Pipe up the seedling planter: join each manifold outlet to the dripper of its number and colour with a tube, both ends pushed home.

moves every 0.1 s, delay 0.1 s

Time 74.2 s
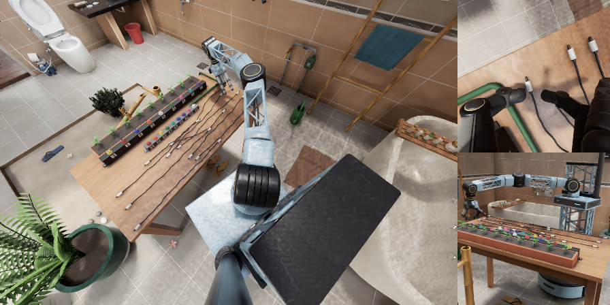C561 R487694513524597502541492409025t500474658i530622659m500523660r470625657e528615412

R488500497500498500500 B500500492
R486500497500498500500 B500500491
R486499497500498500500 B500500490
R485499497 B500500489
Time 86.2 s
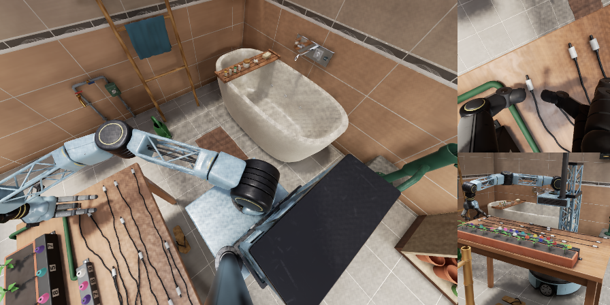C561 R309694282506597524599491511025t500474658i530622659m500523660r470625657e403614327

R511500488 B518500500
R511499487e501500502 B518500500
R511499486e500501500 B518500500
R510500487e500502500 B517500500
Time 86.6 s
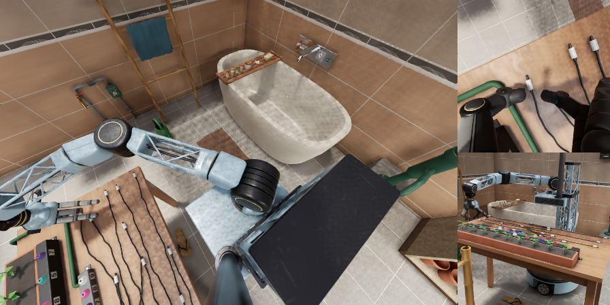C561 R314694276505597524599492512025t500474658i530622659m500523660r470625657e403613327

R510500486 B516500500
R510499487 B516500500
R510500488 B516500500
R509500489 B516500500
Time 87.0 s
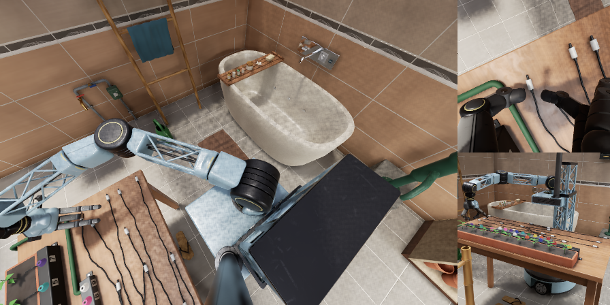C561 R318694271505597524599491512025t500474658i530622659m500523660r470625657e403613327

R509500489 B515500500
R509499488 B514500500
R508499490e501502501 B513500500
R508499491 B512500500
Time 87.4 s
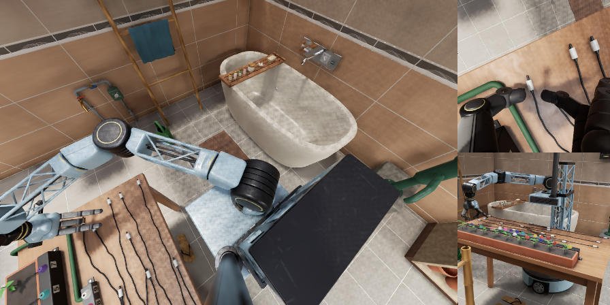C561 R322694266505597524599491512025t500474658i530622659m500523660r470625657e403612326

R507501492 B512500500
R507500492 B511500500
R506500492 B510500500
R506499493 B509500500
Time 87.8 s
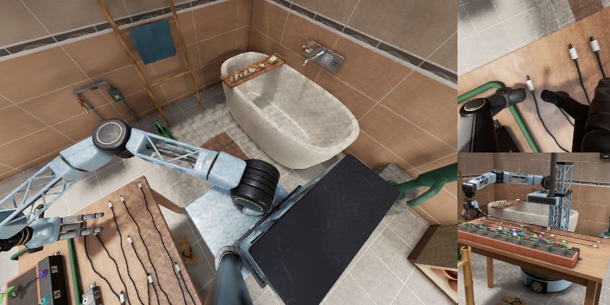C561 R325694262506597524599491512025t500474658i530622659m500523660r470625657e402613326

R505499493 B508500500
R504500495 B507500500
R504500496 B506500500
R503500497e501503502 B505500500
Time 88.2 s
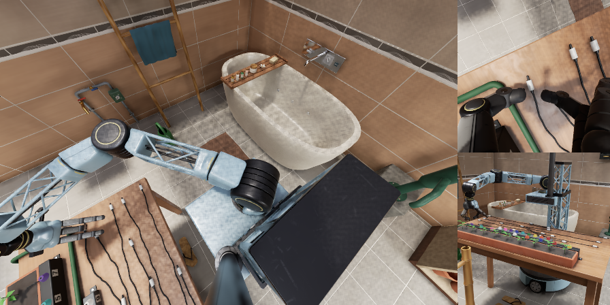C561 R327694259506597524599491512025t500474658i530622659m500523660r470625657e402612325

R503499497 B504500500
hold
B502500500
R501500499
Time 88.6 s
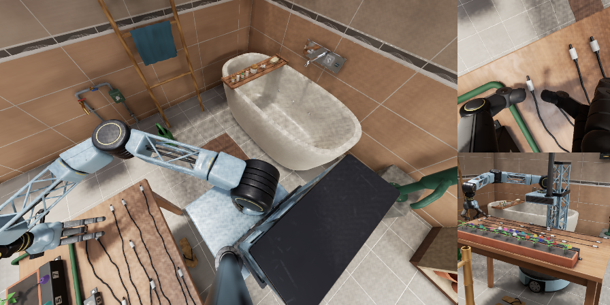C561 R328694258506597524599491512025t500474658i530622659m500523660r470625657e402613325

R501500499
R502500499 B499500501
R502499499 B499500502
R501500501 B500500503
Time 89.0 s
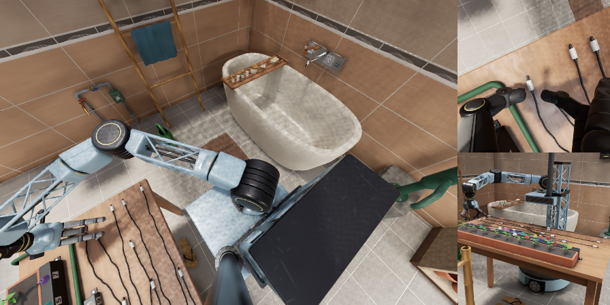C561 R328694258506597524599491512025t500474658i530622659m500523660r470625657e402613325

R500500502500501500500 B500500504
R500500503 B500500505
R500499504 B500500505
R500499506500501500500 B500500506
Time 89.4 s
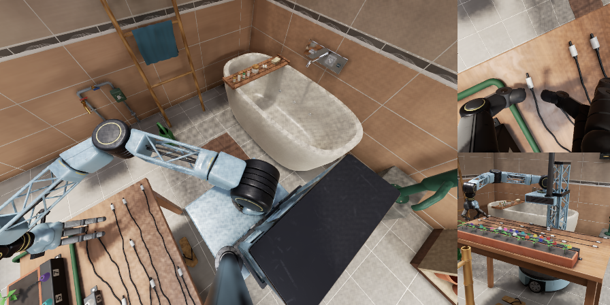C561 R328694258506597524599491511025t500474658i530622659m500523660r470625657e402613326

R499500508 B500500506
R500500508500501500500 B500500507
R500500509500501500500 B500500508
R500499510 B500500509
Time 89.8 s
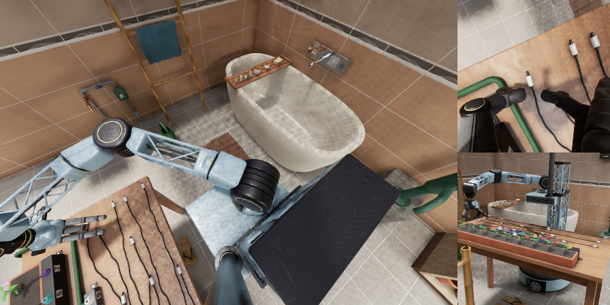C561 R328694261506597524599491510025t500474658i530622659m500523660r470625657e403612327

R499499510500502500500e504503509 B500500510
R499500512 B500500511
R499501514500502500500 B500500511
R500499515500502500500 B500500511
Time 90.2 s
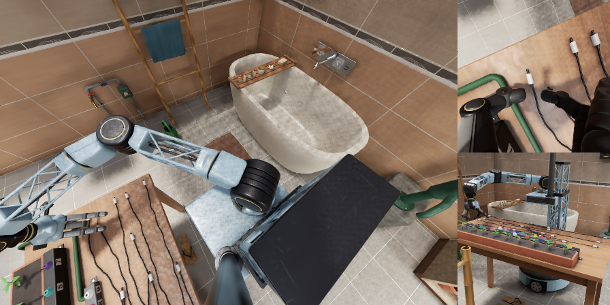C561 R328694265507597524599491508025t500474658i530622659m500523660r470625657e404613330

R500499515500502500500 B500500512
R500500516500502500500 B500500513
R500500517500503500500 B500500514
R500500518500503500500e505503512 B500500515
